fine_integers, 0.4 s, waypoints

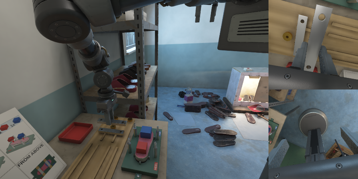R 377 -88 537, 0 0 -100, 0 -100 0, 110. L 378 499 125, 1 0 -100, -74 68 -1, 26. Base. Camera -138 632 488, 82 -43 -38, -48 -87 -6
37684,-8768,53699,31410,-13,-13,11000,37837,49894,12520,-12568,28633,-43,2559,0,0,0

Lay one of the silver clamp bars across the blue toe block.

37702,-8829,53686,31420,-17,-4,11000,30930,38963,13664,-12506,28803,-1,1588,4,0,-5
